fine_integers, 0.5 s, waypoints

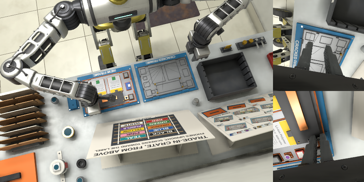R 403 -203 25, 0 0 -100, 100 -1 0, 8. L 310 255 111, 0 0 -100, 100 -1 0, 25. Base. Camera 668 -67 989, -29 5 -96, 25 97 -2
40281,-20336,2515,-22351,-22068,60,812,31010,25537,11103,-22253,-22130,28,2493,0,0,0

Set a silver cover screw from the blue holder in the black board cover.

40279,-20338,2511,-22308,-22108,64,1429,31014,25525,11104,-22242,-22113,7,2493,-10,-1,1
